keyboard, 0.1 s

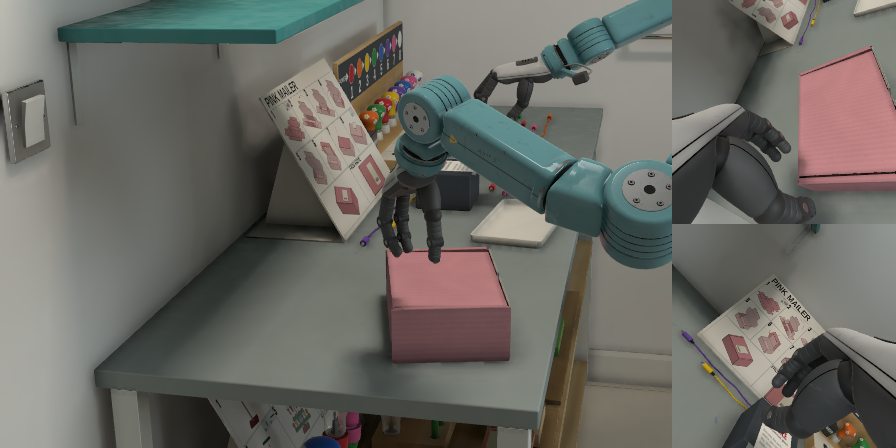R 280 458 2046, -37 92 10, -91 -38 14, 22, tips 15 28 124, 21 65 125, 4 65 125. L 93 484 1398, 12 99 -7, 51 -12 -85, 55, tips 15 -12 124, 21 -82 125, 4 -82 125. Base. Camera 653, -1 30 95, 100 3 0

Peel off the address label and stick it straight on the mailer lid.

R> d1 r1 w10 k1 e2 x1 L> a3 r1 s2 k1 e1 j1
